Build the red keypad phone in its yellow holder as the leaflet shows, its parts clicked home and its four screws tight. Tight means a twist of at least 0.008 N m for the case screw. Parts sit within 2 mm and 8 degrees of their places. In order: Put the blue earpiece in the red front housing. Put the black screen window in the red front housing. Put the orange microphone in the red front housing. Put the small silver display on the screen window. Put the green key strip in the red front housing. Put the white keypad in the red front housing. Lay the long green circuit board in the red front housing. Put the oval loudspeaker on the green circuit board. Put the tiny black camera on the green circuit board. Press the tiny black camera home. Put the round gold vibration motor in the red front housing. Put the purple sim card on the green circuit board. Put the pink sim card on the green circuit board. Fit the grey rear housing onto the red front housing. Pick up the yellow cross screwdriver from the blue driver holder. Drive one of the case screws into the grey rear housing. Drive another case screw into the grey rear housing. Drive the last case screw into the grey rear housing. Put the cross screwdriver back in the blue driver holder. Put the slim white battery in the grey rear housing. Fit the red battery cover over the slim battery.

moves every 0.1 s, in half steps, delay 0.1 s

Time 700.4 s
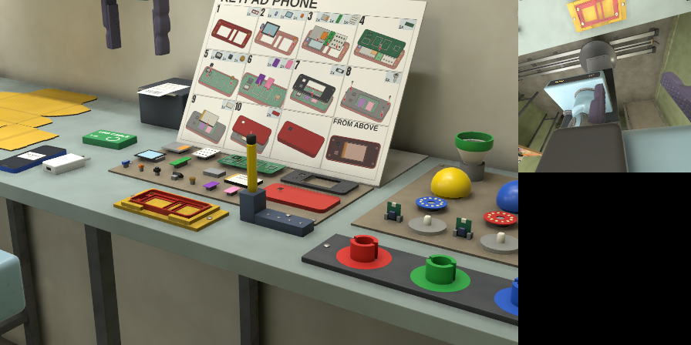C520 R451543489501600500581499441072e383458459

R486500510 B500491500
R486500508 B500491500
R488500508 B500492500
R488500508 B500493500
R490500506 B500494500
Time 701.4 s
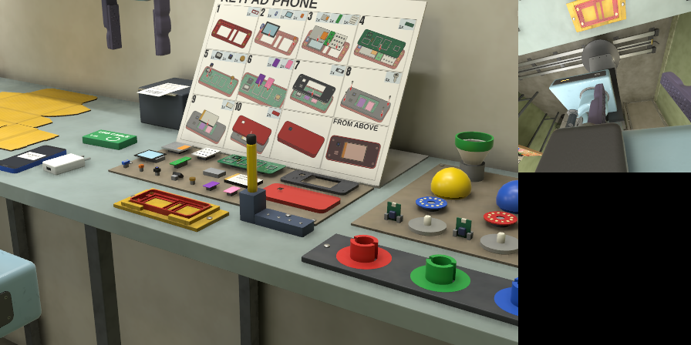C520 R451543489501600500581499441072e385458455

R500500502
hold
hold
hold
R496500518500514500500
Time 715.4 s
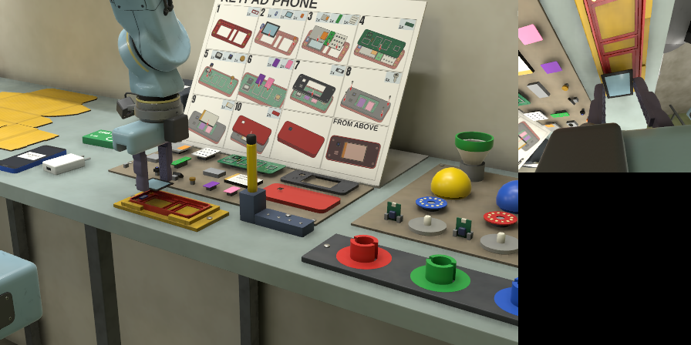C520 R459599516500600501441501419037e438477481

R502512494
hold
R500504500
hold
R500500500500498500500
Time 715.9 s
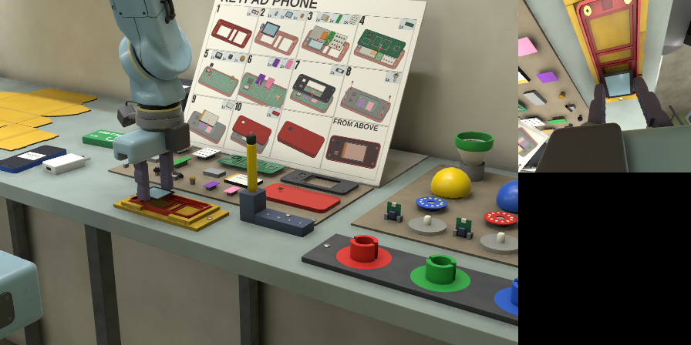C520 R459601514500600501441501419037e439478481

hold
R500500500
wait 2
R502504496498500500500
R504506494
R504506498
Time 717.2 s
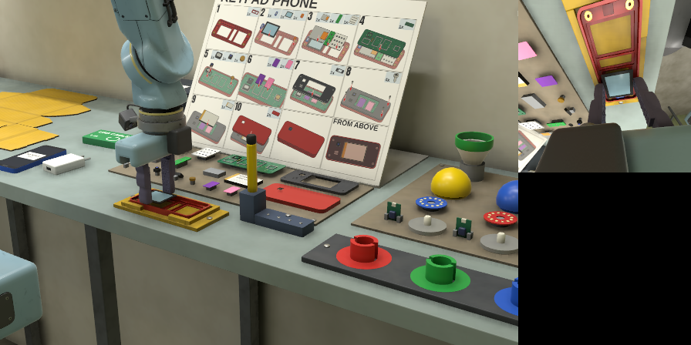C520 R460602514500600500442500419037e440479481

R504496504
hold
R498500498
R494502494
R496504496
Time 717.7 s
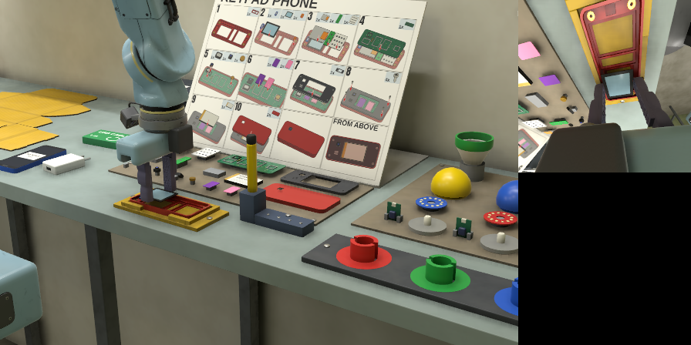C520 R460602514501600501441501419037e440479481

R498504500
hold
hold
hold
R500500500500500500503
hold
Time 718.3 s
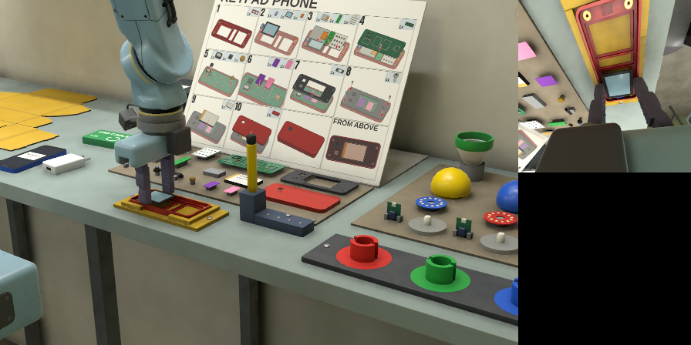C520 R460602513500600501441501419037e440479481

hold
hold
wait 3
R500498500500500500460
R490498496
R482500490
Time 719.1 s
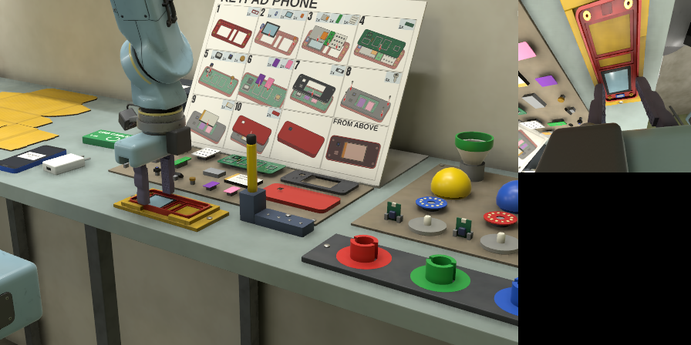C520 R460602513501600501441501419035e439478481

R486500492
hold
R500504500
R500510500
R500510500
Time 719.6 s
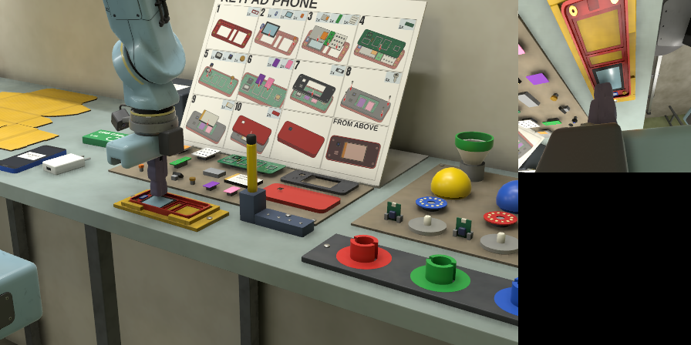C520 R457603512501600501441501419000e439478482

R500506500
R498502498
R498502496
R498502496
R498502496
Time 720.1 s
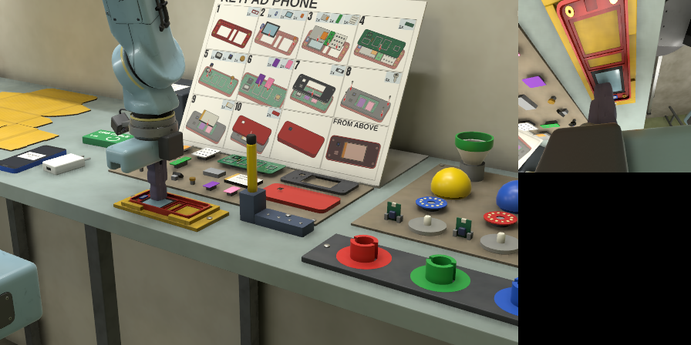C520 R457604512501600501441501419000e439479482

hold
R500498500
R500496500
R500494500
R500490500
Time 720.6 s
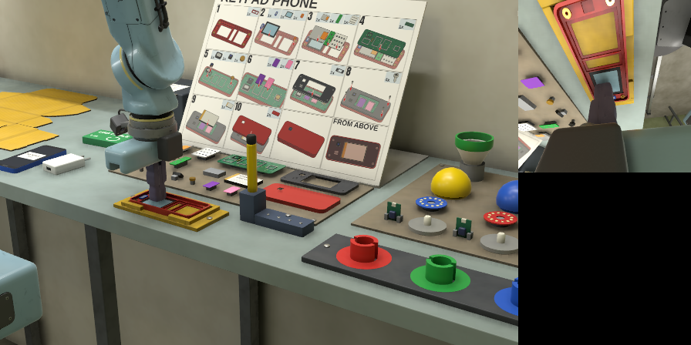C520 R457604511501600501441501419000e439478482

R502488500e500494486
R506490496e504496484
R512494492
R510498494
hold
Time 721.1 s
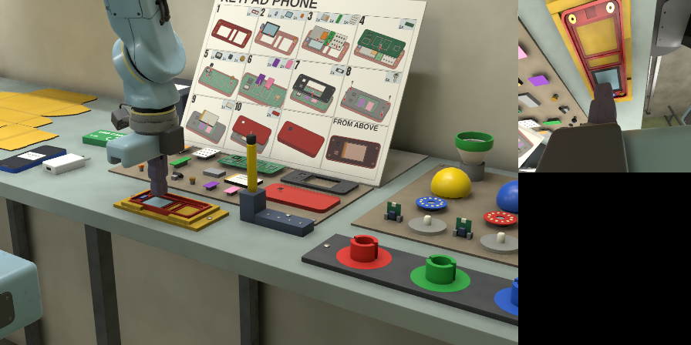C520 R458601510500600501441501419000e439477479

R500500500
hold
R500498500
R498490502
R496480510
R491474528
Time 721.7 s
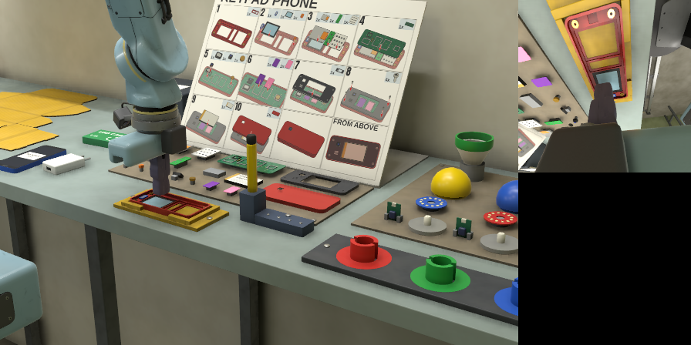C520 R458600510500600501441501419000e439477478

R483476548
R476478571
R470482585500500500512
R468490591
R466496595
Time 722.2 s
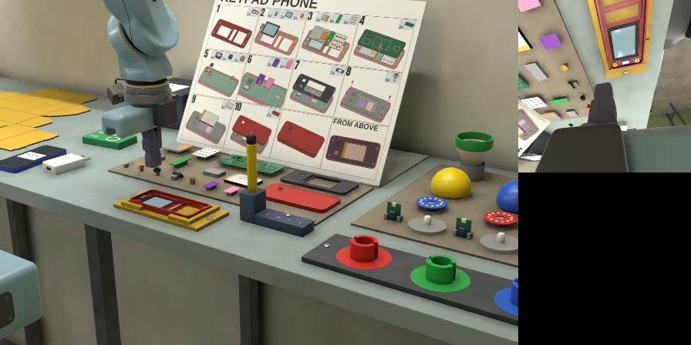C520 R453594525500600501441501419001e433475483

R468504587e497522550
R472508577
R481512556
R487516538
R495516520
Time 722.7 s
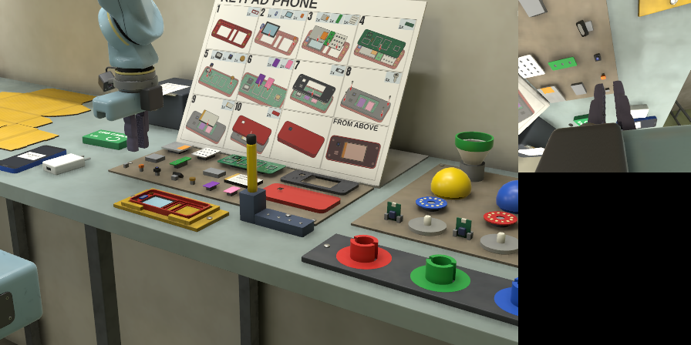C520 R446595547500600501441501419012e432481497

R498512508
R500506500
R500502498
hold
hold
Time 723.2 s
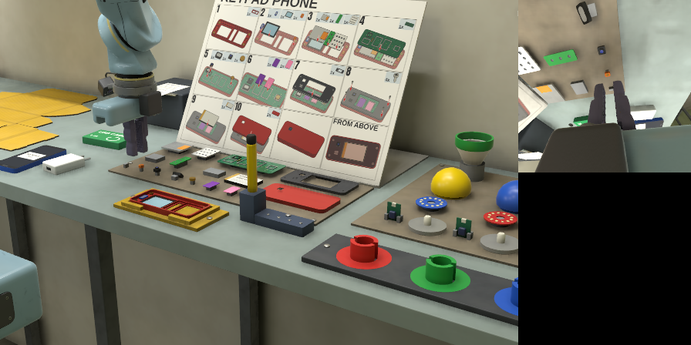C520 R445598550500600501441501419012e432483500

R500514500
R500528500
R500528500
R500516498
R500506500
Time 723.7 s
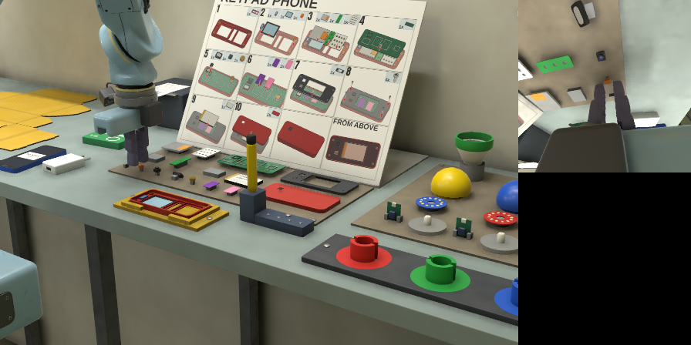C520 R445602549500600501441501419012e433485502

hold
hold
R500500500500500500497
hold
hold
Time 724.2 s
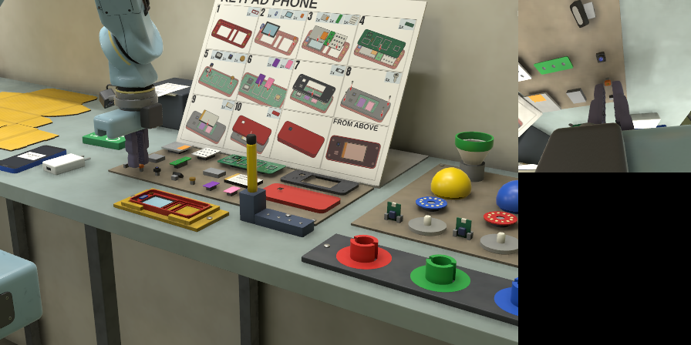C520 R445603550500600501441501419008e433486503

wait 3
R500490498
R504478494
R515474474
R527478451
R538484429
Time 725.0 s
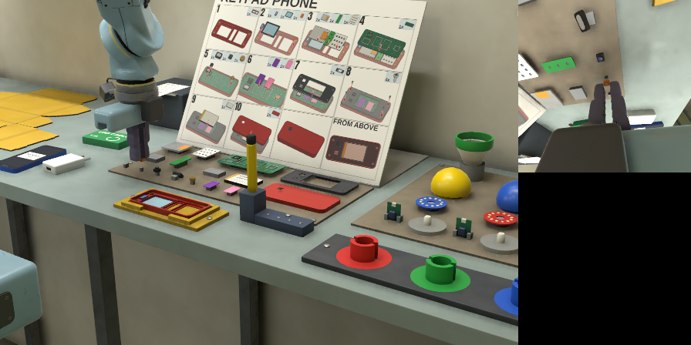C520 R446599547500600501441501419008e433483499

R546488415e522480437
R552492407
R554496407
R552500407
R550502409
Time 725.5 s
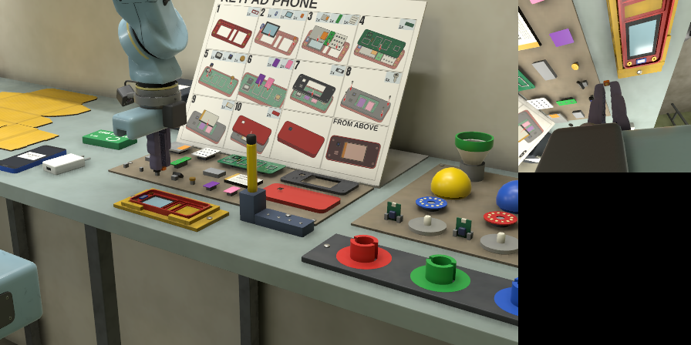C520 R460596522501600501441501419008e439477480

R548506415
R542508425
R533512443
R521516461e521508475
R509516480e518510488
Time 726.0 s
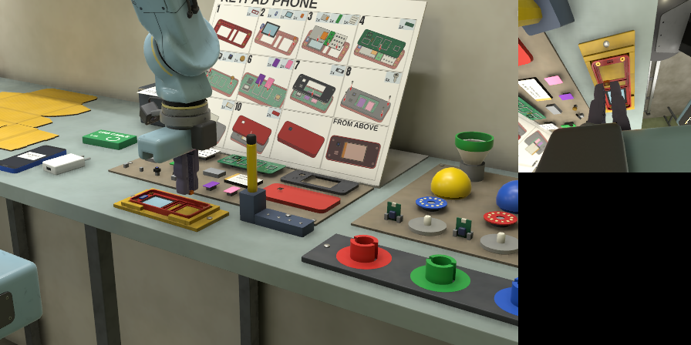C520 R470598503501600501441501419008e443477470

R504512494500500500500e510508500
R500508502
hold
hold
hold
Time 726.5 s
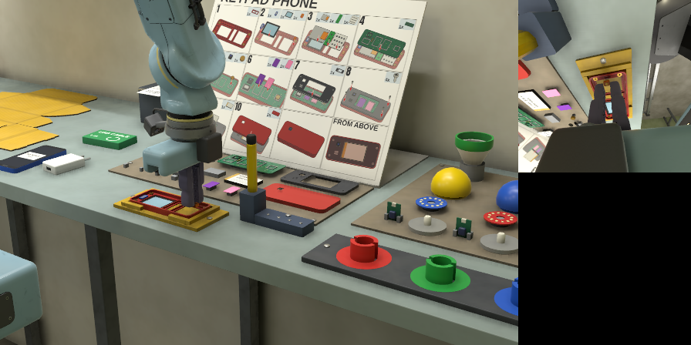C520 R472601501501600501441501419008e446479469

R502502496
R504506494
R504510494
R502510498
R500506500
hold
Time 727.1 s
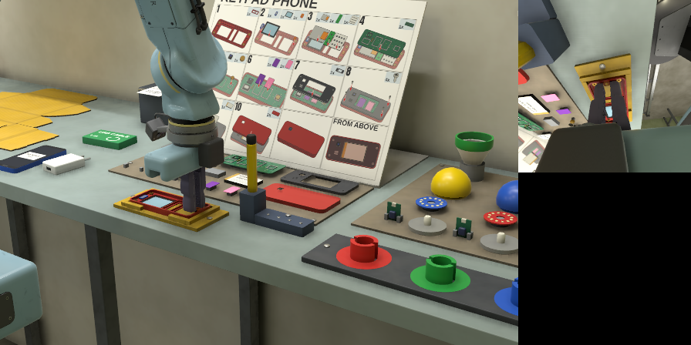C520 R472603500501600501441501419008e447480469

hold
R500502500
R500504500
hold
R500500500500500500503
hold
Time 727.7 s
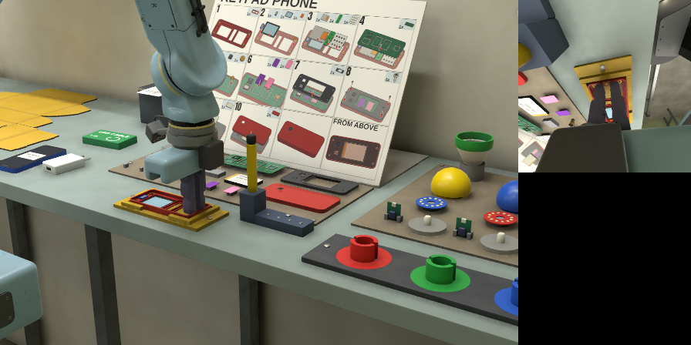C520 R472603500501600501441501419008e447480470

hold
hold
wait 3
R502496502
R502488502
R500480506
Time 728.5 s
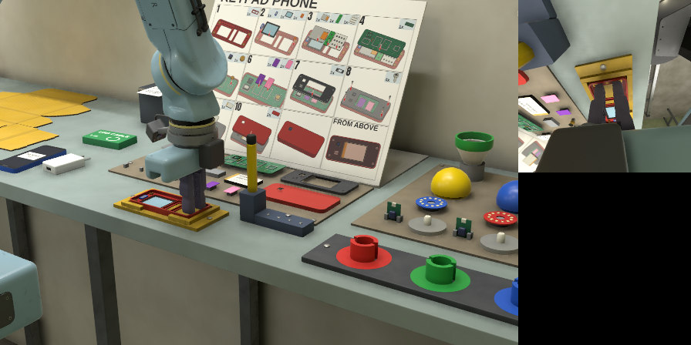C520 R473602500501600501441501419011e447480469

R495474526
R491472552
R488476580
R484484594500500500532
R483488604
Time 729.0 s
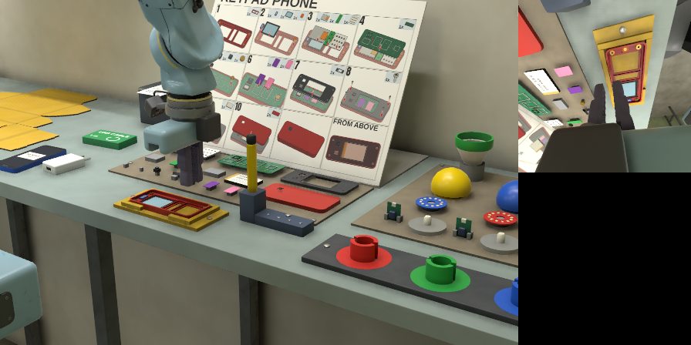C520 R471596513501600501441501419011e443478473

R485490602
R485494602
R483496606e501526556
R485498602
R485500602
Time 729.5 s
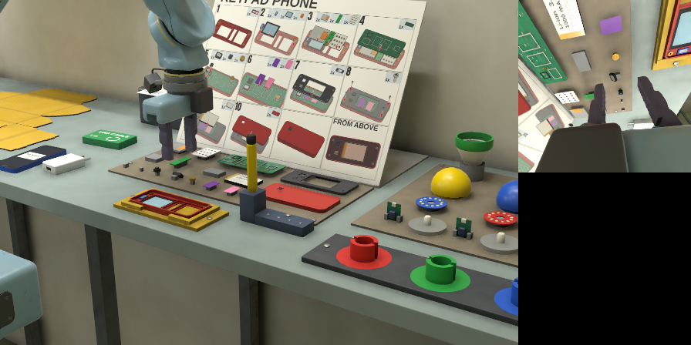C520 R466594544500600501441501419043e442485492

R483502604
R483504604
R486506594
R488508584
R490510566
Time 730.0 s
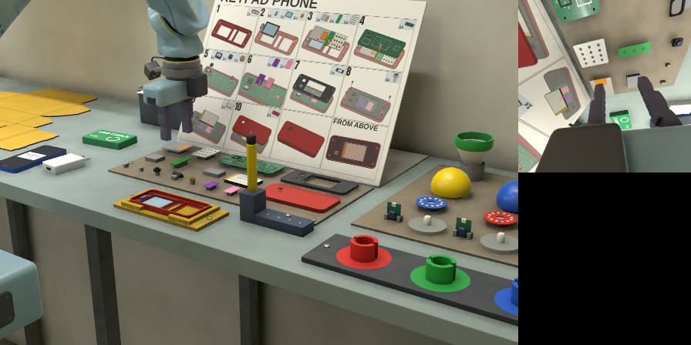C520 R462595569500600501441501419043e440493506

R491512546
R497512524
R500512508
R502508500
hold
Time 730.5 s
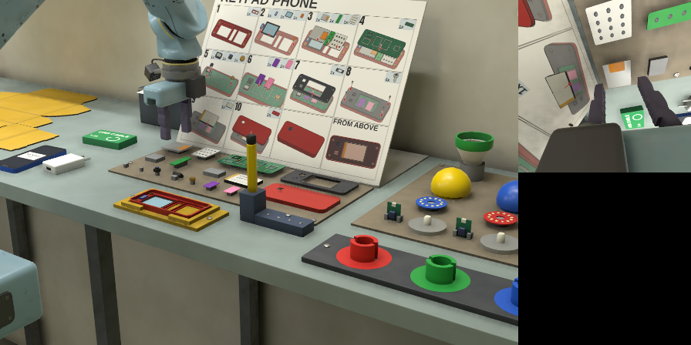C520 R461598578500600501441501419043e439500514

hold
hold
R500514498e508510502
R500526498e510514504
R500526500e508514506
R498514500
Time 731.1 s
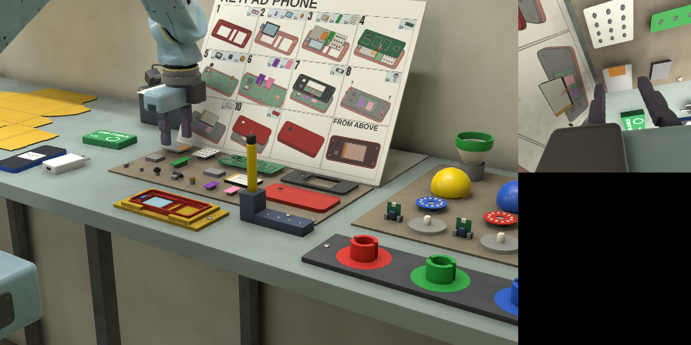C520 R461601577500600501441501419043e440502514

R500506500
hold
R500500500
R498500500500500500494
hold
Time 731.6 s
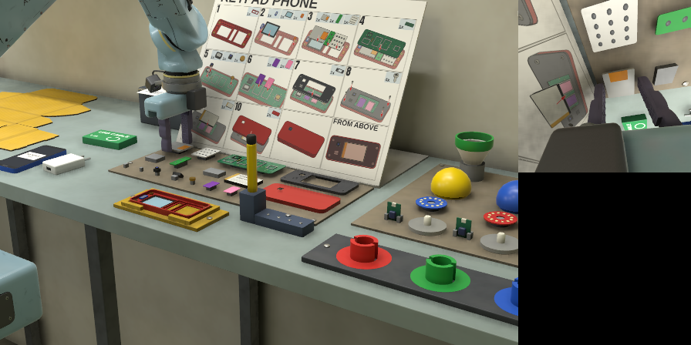C520 R461603577500600501441501419043e441503515

R500500500
hold
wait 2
R500490498
R500480494
R499476472
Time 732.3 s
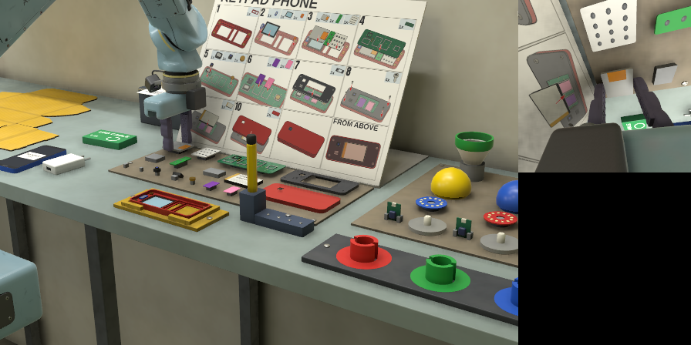C520 R461602577500600501441501419038e441502515

R501480448
R500482422
R498488408
R498492402
R499494398e500458438
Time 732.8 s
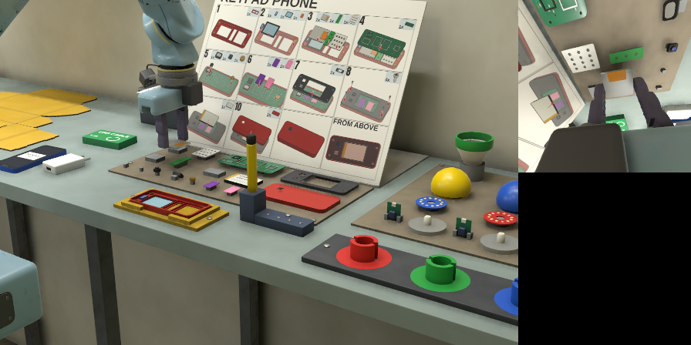C520 R460597562501600502441502419038e440491504

R497496400e502464440
R497500400
R498502402
R500504402
R500504408
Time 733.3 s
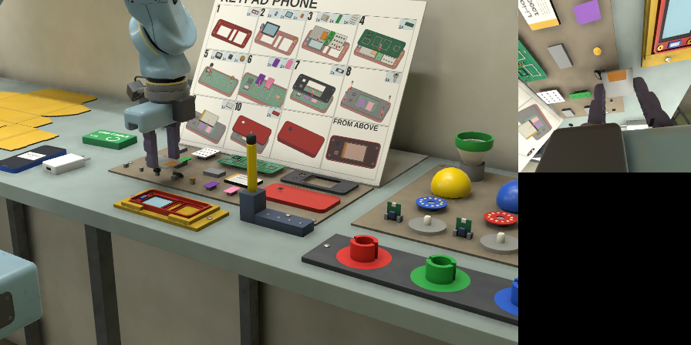C520 R460597534501600502441502419038e439481488

R498508418
R498512436498500500500
R499516458
R499514480
R500510494
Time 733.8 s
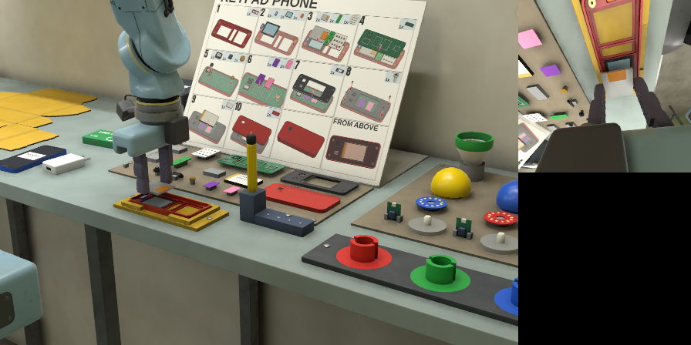C520 R459600515501600501441501419038e439477480

R500506500
R500504500
R500502500
hold
hold
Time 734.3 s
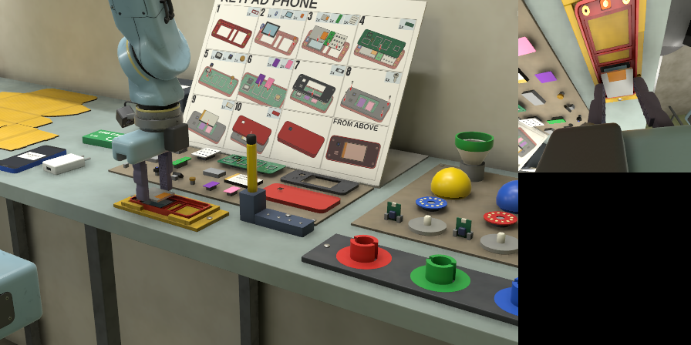C520 R459601514501600501441501419038e439478481

hold
R502502498
R504504498500500502500
R504506498
hold
R500502500
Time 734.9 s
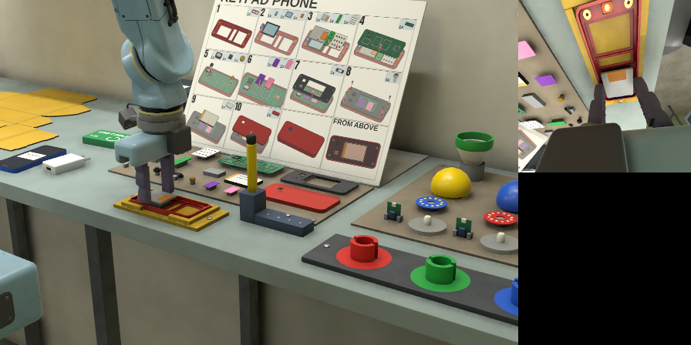C520 R460602514500600501441500419038e441479480

hold
hold
hold
R500500500500500500503
hold
hold
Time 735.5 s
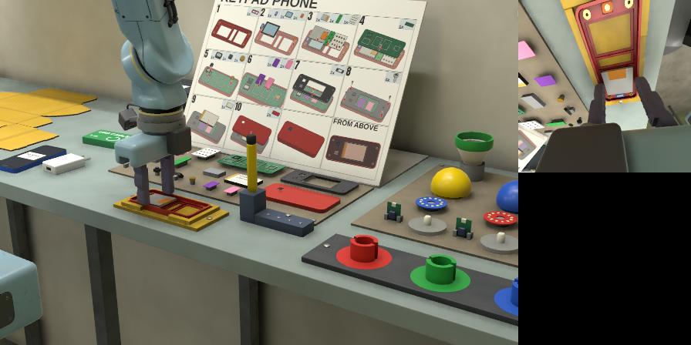C520 R460602514500600501441501419041e441479481

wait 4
R502496502
R502488502
R500480506
R503472526
R505470552e494498506
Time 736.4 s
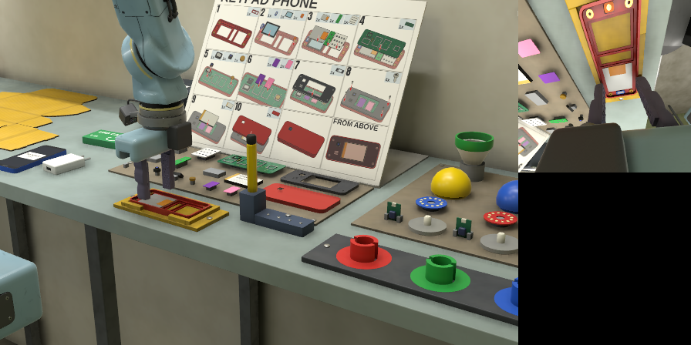C520 R460600514500600501441501419041e440478479

R508476580e501508524
R508482598500500500506e505520542
R509490606e507528552
R511496606e509534556
R510504598e511536556
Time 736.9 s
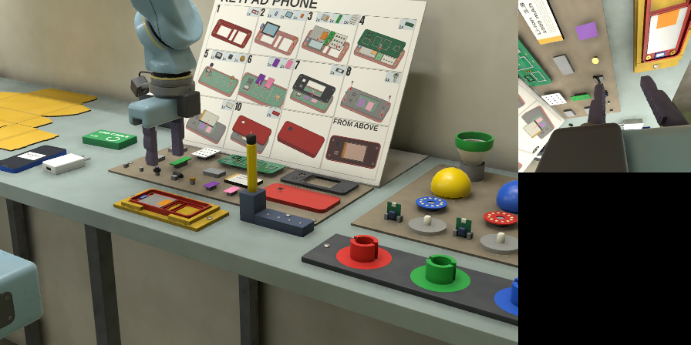C520 R462594536500600501441500419046e440481487

R508508588502500498500e509536552
R506512570
R503516548
R503516522
R502512506
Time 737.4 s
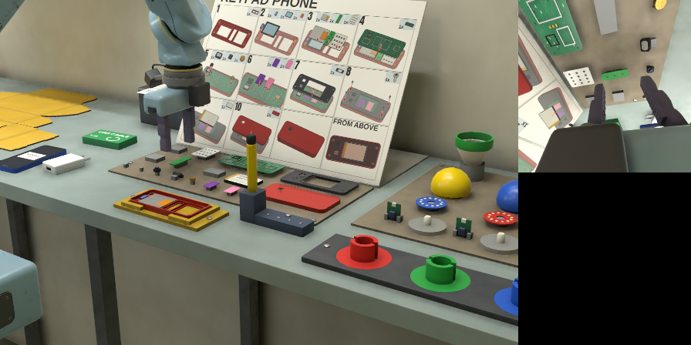C520 R464597557500600501441501419047e442491501

R500508500
hold
hold
hold
R500514498
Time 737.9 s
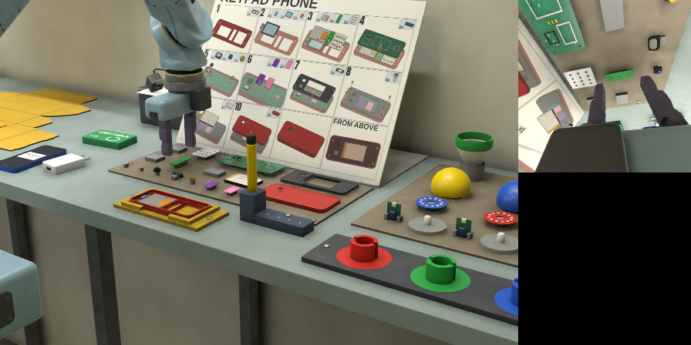C520 R464598558500600501441501419047e443491501

R500528498
R500526500
R500514500
R500506500
hold
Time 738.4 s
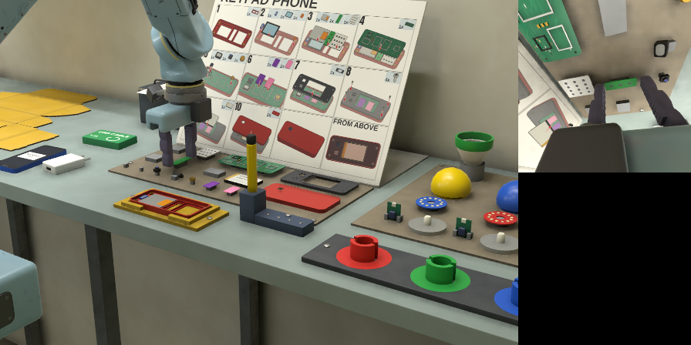C520 R464603557500600501441501419047e444494503

hold
R500500500500500500495
hold
hold
hold
hold
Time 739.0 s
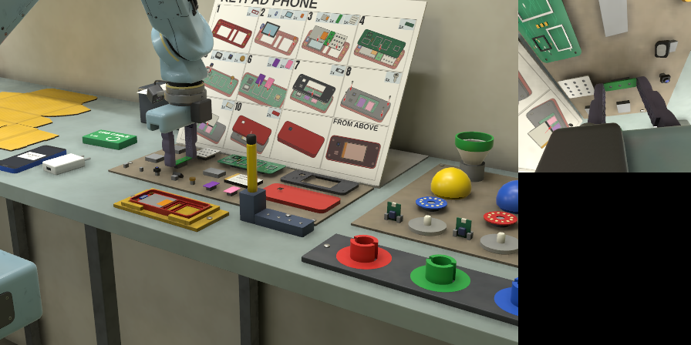C520 R464603558500600501441501419042e444494503

hold
R500490498
R500480494
R501476476
R503478454
R502482432
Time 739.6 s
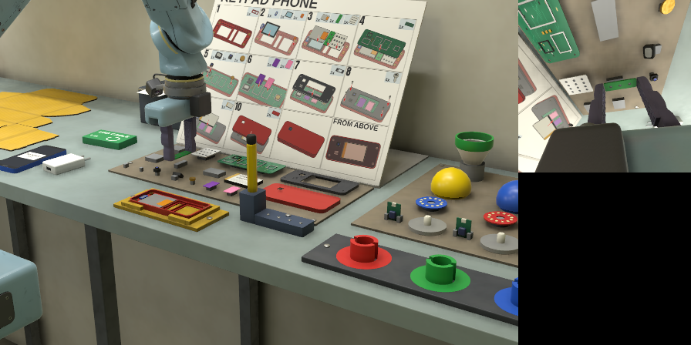C520 R465598552500600501441501419042e443489498

R502488418
R504492410e501468442
R504494408e503472442
R504498408
R502502412
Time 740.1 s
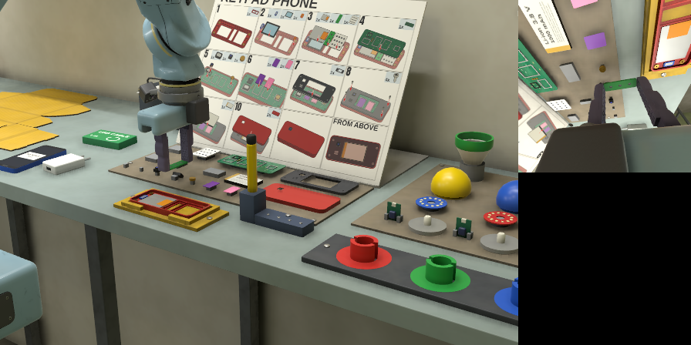C520 R465596530501600502441502419042e442482486

R502506418
R502510424
R501514444
R501516464
R500514484
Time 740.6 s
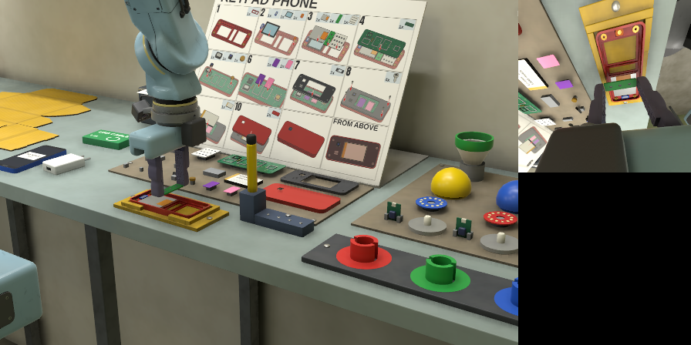C520 R466599511501600502441502419042e442478476

R500512494
hold
R500502500
hold
hold
R504502498
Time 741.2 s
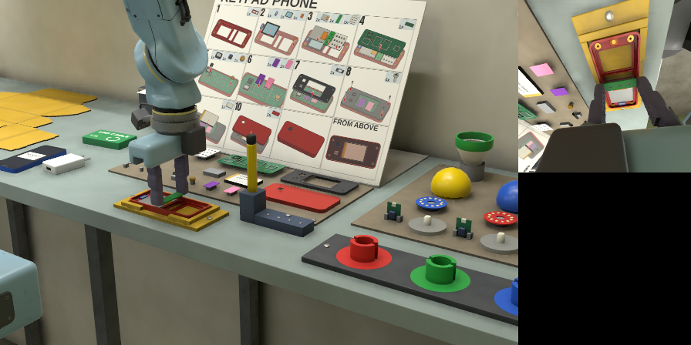C520 R466601510501600501441501419042e443479476

R506504496
R504506496
R500506500
hold
R500500500
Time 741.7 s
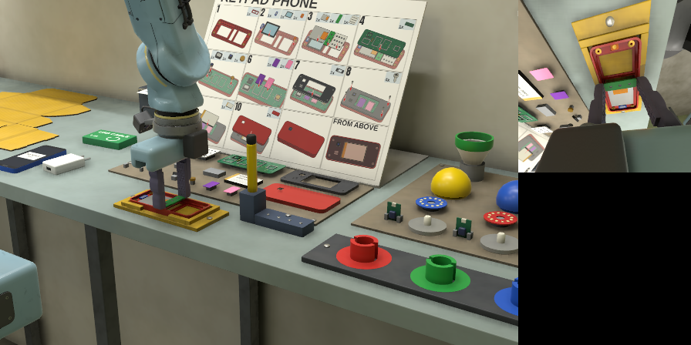C520 R466602509501600501441501419042e444480476

hold
hold
hold
R500500500500500500503
hold
hold
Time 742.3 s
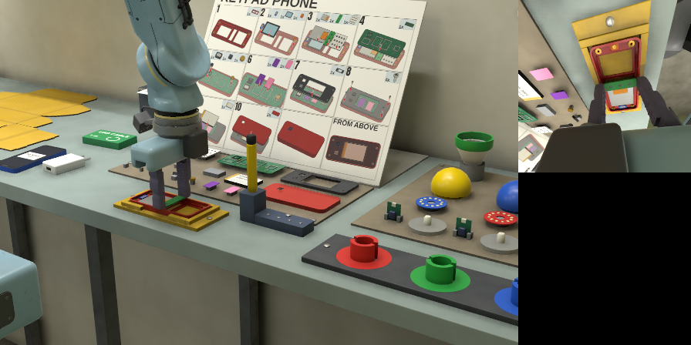C520 R466602509501600501441501419044e444480476

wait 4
R502498502
R502490502
R500482506
R503474524
R507472546
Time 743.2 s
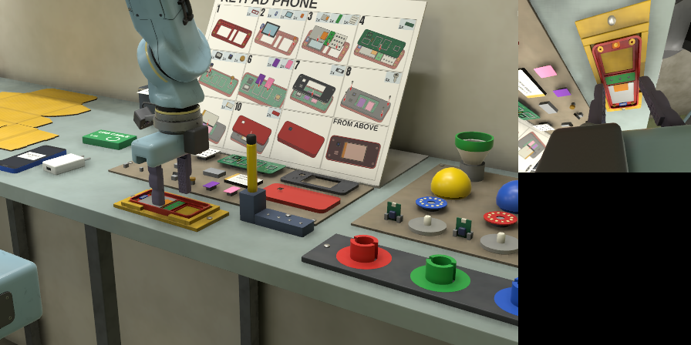C520 R466600510501600501441501419045e443479476

R510478568e501508520
R510484584500500500503e509518532
R512488592500500500503
R512492596
R512496592
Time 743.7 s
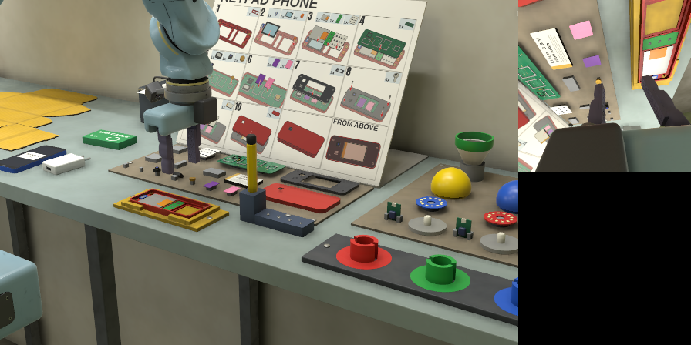C520 R469594529500600501441501419048e443481482

R512498594
R510500594
R510504592
R512506586e511544550
R510508578e511544546
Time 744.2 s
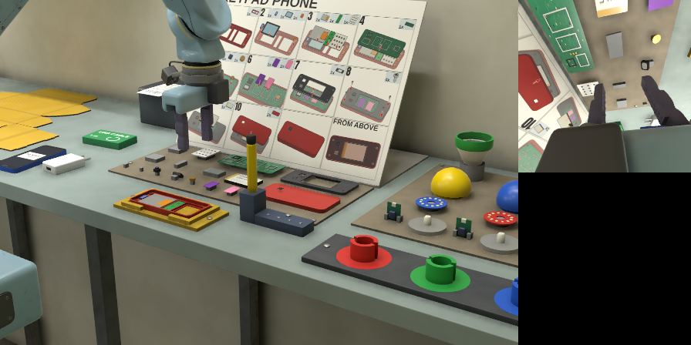C520 R472594554500600501441501419048e445491497

R508512560
R503514540
R505512520
R502510506
R500508500
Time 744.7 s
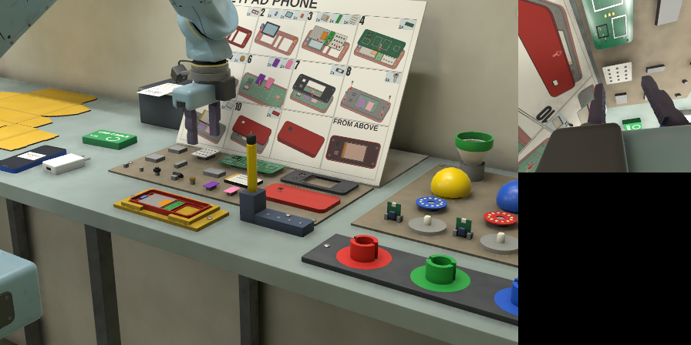C520 R474597568500600501441501419048e447500506

R500504498
hold
hold
hold
R500514500
